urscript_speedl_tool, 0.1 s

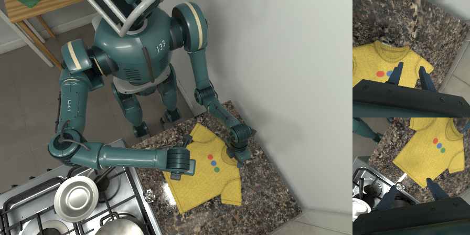R 14 748 78, 0 100 0, 99 0 -15, 78. L 279 891 129, 17 92 -34, 39 -38 -84, 42. Base. Camera 1124, 2 94 35, 100 -2 0

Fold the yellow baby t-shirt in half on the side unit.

speedl(in_tool([-0.115, 0.049, 0.145, -0.05, -0.01, 0.67]), a=5) # right
rq_move(82) # right
speedl(in_tool([-0.013, 0.033, 0.052, 0.26, 0.03, 0.01]), a=5) # left
rq_move(159) # left
set_base([0.000, 0.000, 0.00])
